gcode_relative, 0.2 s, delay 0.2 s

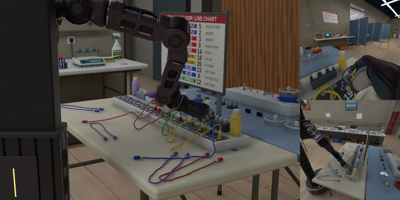R 270 -596 112, 54 -43 -72, -50 -85 13, 16, tips 13 21 105, 12 61 105, 5 37 64, -8 34 55, -18 33 50. Base. Camera -1219 -377 526, 97 0 -22, 0 -100 0

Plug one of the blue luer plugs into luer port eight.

G91 G1 X7.0 Y3.4 Z11.8 A0.2 B-0.5 C0.2 S14.2
